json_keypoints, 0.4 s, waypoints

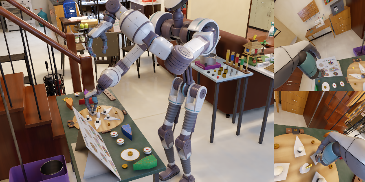R 610 -299 855, 0 1 -100, 48 -88 -1, 10, tips 22 42 153, 30 72 155, 6 73 155. L 694 7 1371, -1 0 -100, -100 0 1, 50, tips 22 -23 153, 30 -93 155, 6 -93 154. Camera 1435 1262 1819, -56 -70 -43, -77 64 -3
{"right": {"points": [609.6, -300.3, 974.8, 602.8, -285.7, 855.0, 617.3, -312.3, 854.7], "thumb": [22.0, 42.2, 153.3], "index": [30.0, 72.4, 154.7], "middle": [5.6, 73.3, 154.6]}, "left": {"points": [694.4, 7.2, 1490.9, 658.7, 6.9, 1371.1, 728.8, 6.9, 1370.7], "thumb": [21.6, -22.8, 153.0], "index": [29.6, -93.2, 154.7], "middle": [6.1, -93.3, 154.3]}}

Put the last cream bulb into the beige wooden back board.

{"right": {"points": [608.2, -301.2, 973.2, 598.9, -285.9, 853.4, 618.5, -313.6, 853.1], "thumb": [22.1, 40.0, 153.6], "index": [30.3, 74.1, 154.8], "middle": [5.6, 75.6, 154.7]}, "left": {"points": [694.4, 6.7, 1490.7, 658.3, 6.4, 1370.9, 729.0, 6.4, 1370.5], "thumb": [21.6, -22.3, 153.6], "index": [29.6, -94.1, 154.8], "middle": [6.0, -93.2, 154.9]}}
